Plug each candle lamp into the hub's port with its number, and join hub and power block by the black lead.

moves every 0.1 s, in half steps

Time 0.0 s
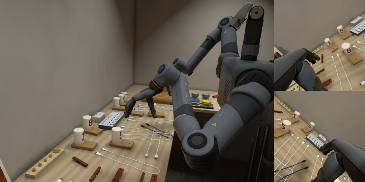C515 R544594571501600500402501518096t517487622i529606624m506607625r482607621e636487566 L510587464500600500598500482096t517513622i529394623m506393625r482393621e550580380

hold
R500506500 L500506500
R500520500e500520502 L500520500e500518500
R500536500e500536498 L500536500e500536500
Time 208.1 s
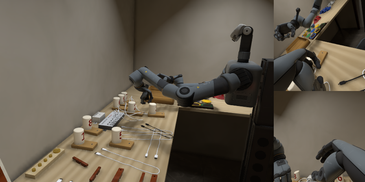C515 R543590638439537430425444535034t517521624i526572625m506572625r487540567e675600680 L521616587500600500439500421010t518473608i526435609m506456575r487460567e569580512

R498500502
hold
R502498498 L502510500
L502534500
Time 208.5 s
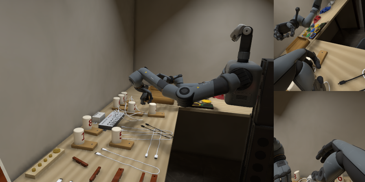C515 R543590638439537430425444535034t517521624i526572625m506572625r487540567e675600680 L521617587500600500439500421010t518473608i526435609m506456575r487460567e569580513

L500558500
L498574500
L498578500
L500576500
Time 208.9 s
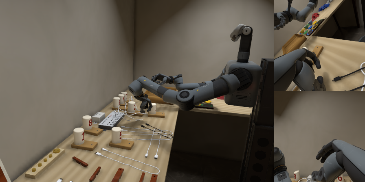C515 R542590638439537430425444535034t517521624i526572625m506572625r487540567e675600680 L521634587500600500439500421010t518473608i526435609m506456575r487460567e571585514

L500566500
L502560500
L502544498
L500520500
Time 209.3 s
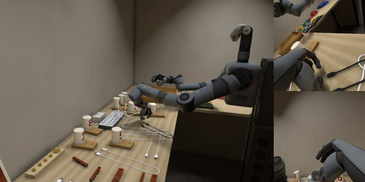C515 R542590638439537430425444535034t517521624i526572625m506572625r487540567e675600680 L521645587500600500439500421010t518473608i526435609m506456575r487460567e573589517

hold
L500498500
hold
hold
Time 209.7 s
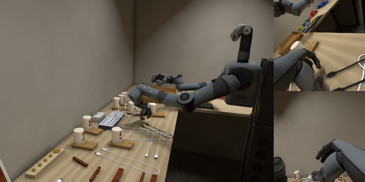C515 R543590638439537430425444535034t517521624i526572625m506572625r487540567e675600680 L521645587500600500439500421010t518473608i526435609m506456575r487460567e573589517

L505516497500498500500
L509532494500496500500
L511538493500494500500
L509532494
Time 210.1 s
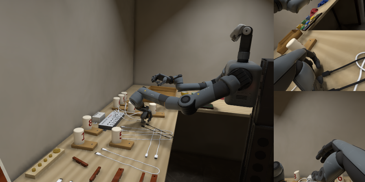C515 R543590638439537430425444535034t517521624i526572625m506572625r487540567e675600680 L523651586500600500442500419010t518473608i526435609m506456575r487460567e575592515

L505528497500496500500
L502522500
hold
hold
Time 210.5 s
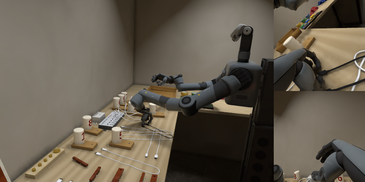C515 R543590638439537430425444535034t517521624i526572625m506572625r487540567e675600680 L523654586499600500443499418010t517473608i526435609m506456575r487460567e575593515

R498502500 L500510498
hold
hold
Lt499500500
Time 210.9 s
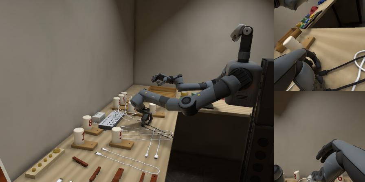C515 R543590638439537430425444535034t517521624i526572625m506572625r487540567e675600680 L523654586499600499443499418010t518473608i526435609m506456575r487460567e576593515

L500508498
L500506498
hold
Lt500497500i500502500
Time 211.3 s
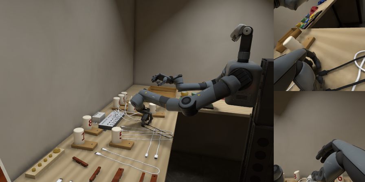C515 R543590638439537430425444535034t517521624i526572625m506572625r487540567e675600680 L523654586499600499443499418010t517472607i526435609m506456575r487460567e576594515

Lt500495500i500505500
hold
Li500505500
L500504498i500505500
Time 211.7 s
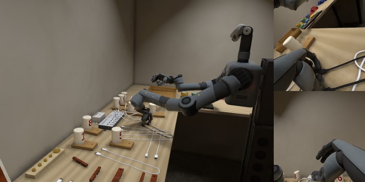C515 R543590638439537430425444535034t517521624i526572625m506572625r487540567e675600680 L523654586499600500443499418001t517467607i525441609m506456575r487460567e576594515

Lt500499500i500505500
Lt500501500i500501500
L500502498t501498499i500502498m500500499r500500499
L500504498t501494497i500506496m500500497r500500497
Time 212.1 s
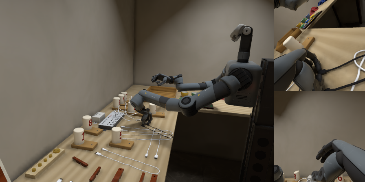C515 R543590638439537430425444535034t517521624i526572625m506572625r487540567e675600680 L523654586500600500443500418000t517467607i525443608m506456574r487460566e576594515

Lt501491496i499509495
Lm500500497r500500497
Lt501491496i499510495m500500497r500500497
L500504500m500500497r500500497
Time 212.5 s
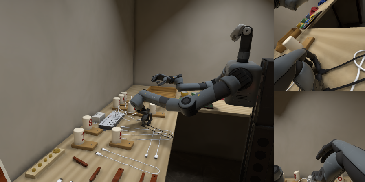C515 R543590638439537430425444535034t517521624i526572625m506572625r487540567e675600680 L523654586500600500443500418000t517466606i525444608m506456570r487460562e576594515

L500506500m500500497r500500497
Lm500500497r500500497
hold
L498504498m500500497r500499498
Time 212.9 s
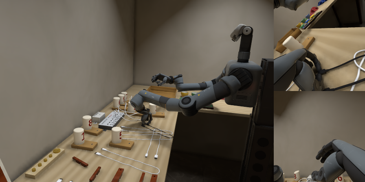C515 R543590638439537430425444535034t517521624i526572625m506572625r487540567e675600680 L523654586500600500443500418000t517466606i525444608m506456567r487460559e576594515

hold
hold
Lm500499498r500499499
hold
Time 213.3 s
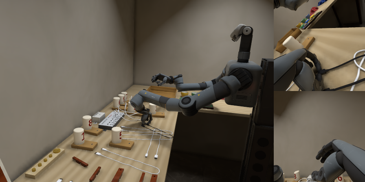C515 R543590638439537430425444535034t517521624i526572625m506572625r487540567e675600680 L523654586500600500443500418000t517466606i525444608m506456564r487458558e576594515

hold
L500506500
hold
hold
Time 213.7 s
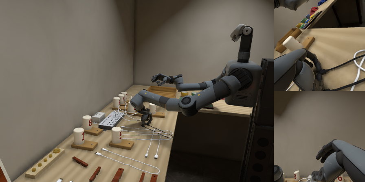C515 R543590638439537430425444535034t517521624i526572625m506572625r487540567e675600680 L523654586500600500443500418000t517466606i525444608m506455563r487458557e576594515

hold
hold
L500490498
L500470498
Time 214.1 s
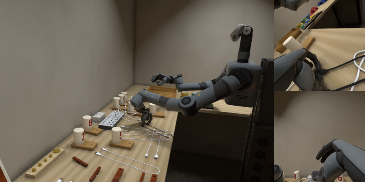C515 R543590638439537430425444535034t517521624i526572625m506572625r487540567e675600680 L523653585500600500443500418000t517466606i525444609m506455563r487458557e576594515

L498446500
L500432502500498500500
L503442505495488503500
L502460508489474507500
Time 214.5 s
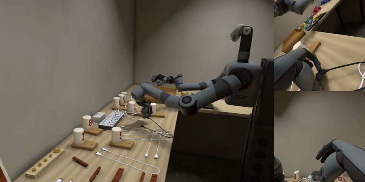C515 R543590638439537430425444535034t517521624i526572625m506572625r487540567e675600680 L523641586498600497448497415000t517466607i525444609m506455563r487458557e574591511

L500470510484464510500
L501470514480458511500
L502472518478452513500
L502472520477450515500
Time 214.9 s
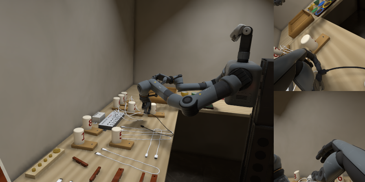C515 R543590638439537430425444535034t517521624i526572625m506572625r487540567e675600680 L523635588493598480480479404000t517466607i525444609m506455563r487458557e575591507

L502476520475448516500
L500478520474446514500
L499480523474446514500
L499482523477448515500
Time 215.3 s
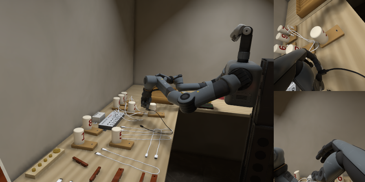C515 R543590638439537430425444535034t517521624i526572625m506572625r487540567e675600680 L523630592494591459521461410000t517466607i525444609m506455563r487458557e573588512

L498482521479448517500
L498482519486450520500
L500484516502454526500
L503484514518458533500
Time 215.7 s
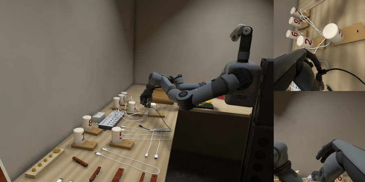C515 R543590638439537430425444535034t517521624i526572625m506572625r487540567e675600680 L523626596495589454557464426000t517466607i525444609m506455563r487458557e572588519

L503484512526460535500
L503484514529462537500
L503486516527462537500e513522487
L504486518525460538500
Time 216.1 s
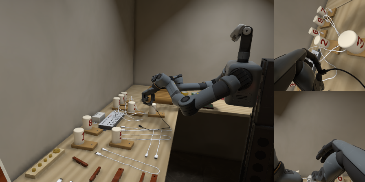C515 R543590638439537430425444535034t517521624i526572625m506572625r487540567e675600680 L523622600481593469582497443000t517466607i525444609m506455563r487458557e575593515

L504486518525460538500
L504486518529462537500
L503486516534470533500
L503484514539478528500
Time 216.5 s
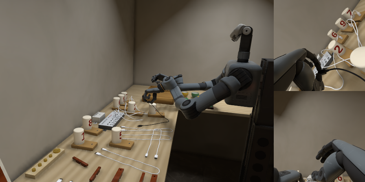C515 R543590638439537430425444535034t517521624i526572625m506572625r487540567e675600680 L523619604463592484590530468000t517466607i525444609m506455563r487458557e579599516

L503484512546488524500e519524473
R500500498 L503486512552500521500e521524456
R492504490 L502486510554504521500e526526453
R483508479 L501486512556506520500e530526459
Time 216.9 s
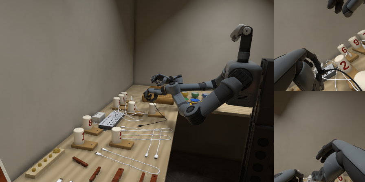C515 R541591637439537430425444535034t517521624i526572625m506572625r487540567e674600679 L523616608449584518583554486000t517466607i525444609m506455563r487458557e584604509

R478510474 L501486514558506520500e531526466
R475512471 L502486516556504520500e532526477
R472518467 L500486518551504519500e528524490
R472522465 L498488519547504518500e522520499
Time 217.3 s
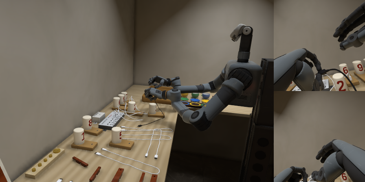C515 R536594630440537429425444535034t517521624i526572625m506572625r487540567e668604675 L523612613439562549574567507000t517466607i525444609m506455563r487458557e590609504

R473528469 L498488519542504515500e515516505
R478532474 L500488518534504513500t502491497i499510494r500499499e508510508
R483534479 L500492510520502508500
R486534485
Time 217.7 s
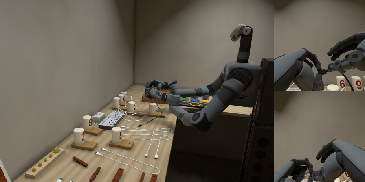C515 R531601625440537430425444535034t517521624i526572625m506572625r487540567e664610669 L522609616436546562569569520000t517466607i525444609m506455563r486457556e592612505

R489532488
R493526489
R496514493
hold
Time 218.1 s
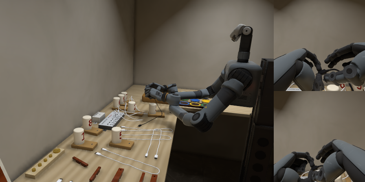C515 R530605623439537430425444535034t517521624i526572625m506572625r487540567e662613665 L522609616436546562569569520000t517466607i525444609m506455563r486457556e592612505

hold
R500500502
hold
hold
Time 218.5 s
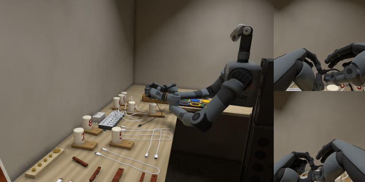C515 R530605623439537430425444535034t517521624i526572625m506572625r487540567e662613665 L523609616436546562569569520000t517466607i525444609m506455563r486457556e592612505

hold
hold
hold
hold
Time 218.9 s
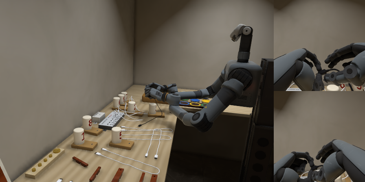C515 R530605623439537430425444535034t517521624i526572625m506572625r487540567e662613665 L523609616436546562569569520000t517466607i525444609m506455563r486457556e592612505

hold
R499500496492506492500t500502500i500496500m500497500
R498500492484512481500t500504499i500496499m500498499
R500498490478516474500t501514497i499492498m500493498r500500498
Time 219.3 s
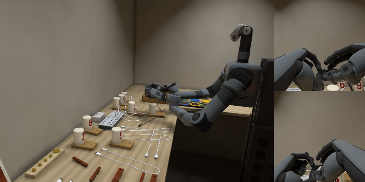C515 R529605622439537430422454543028t517524623i525568625m506570624r487540566e662613665 L523609616436546562569569520000t517466607i525444609m506455563r486457556e592612505

R498498492475520471500t500501500i500498500m500499500r500500501
R498498492475520471500t501509498i500495499m500495499r500500499
R498500492477518472500t499495502i500503501m500501501r500500501
R494502491483514479500
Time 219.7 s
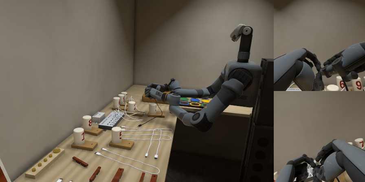C515 R529606620437538432423480560020t517529623i525566624m506567624r487540566e661613665 L523609616436546562569569520000t517466607i525444609m506455563r486457556e592612505

R492502490489510486500t499497502i500500501m500499501
R494502493t500505500i500495500m500496500
R499500496i499494500m500495500
Rt500507500i499494500m500495500 L502500502
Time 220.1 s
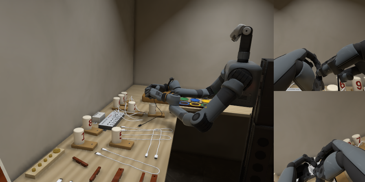C515 R528606619437538433424485563015t517531624i525562625m506563625r487540566e660614663 L522609616436546562569569520000t517466607i525444609m506455563r486457556e592612505

Rt500505500i499494500m500495500
Rt500505500i499494500m500495500
Rt500506500i499493500m500495500
Rt500507499i499492499m500499500 Lt502494498i499507495
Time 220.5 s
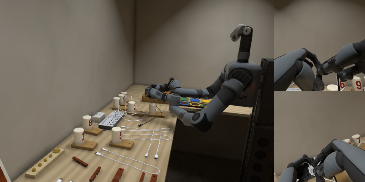C515 R528606619437538433424485563006t517535625i524557626m506559625r487540566e660614663 L523609616436546562569569520000t517466607i525444609m506455563r486457556e592612505

Rt500508499i499491498 Lt502495498i499506496
Ri499491498 Lt502494497i499507495
Rt501513495i499490496m500493497r500500499 Lt502492497i499508495
Rt502524490i499484494m500486494r500500497 Lt502491496
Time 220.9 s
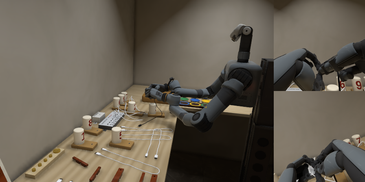C515 R528606619437538433424485563000t518540624i524554626m506559625r487540566e660614663 L523609616436546562569569520000t518467607i525445608m506455563r486457556e592612505

Rt504531484i498480491m500482491 Lt502490496i499509494
Rt503530485m500483492r500500497
Rr500500497
Rr500500497
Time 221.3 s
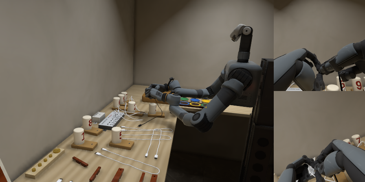C515 R528606620436538433424485563000t518542623i524552625m506558625r487541562e660614663 L523609616436546562569569520000t519467607i525445608m506455563r486457556e592612505

Rr500500497
Rr500500497
Lt500491496i499508495
Rr500501498 Lt500496498i500503498
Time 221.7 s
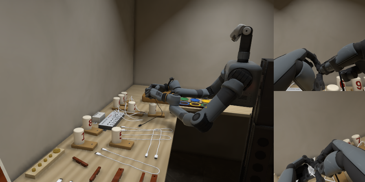C515 R528606619436538433424485563000t518542623i524552625m506558625r487541559e660614663 L523609616436546562569569520000t518467607i525445608m506455563r486457556e592612505

Lt500501500i500499500
hold
Rr500501499 Lt500502500i500498500
Lt500502500i500497500
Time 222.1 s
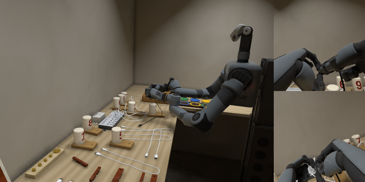C515 R528606620436538433424485563000t518542623i524552625m506558625r487542557e660614663 L523609616436546562569569520002t518469608i525444608m506455563r486457556e592612505

Lt500505501i501493501m500500501
Lt500504500i501491501m500501505r500501505
Lt499501500i501491502m500502507
Li501492502m500501507r500501505
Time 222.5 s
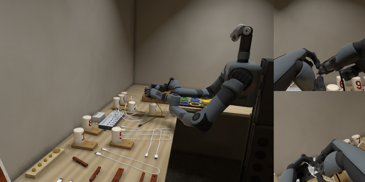C515 R528606619436538433424485563000t518542623i524551625m506558625r487542557e660614663 L523609616436546562569569520008t518472608i525437608m506457569r487458561e592612505

Lm500500506r500501505
L503494493m500499504r500501505
Rt503524489i499486494m500486493r500501499 L508492482r500501504
Rt502520491i499488495m500487494 L514490472i500503500m500500501
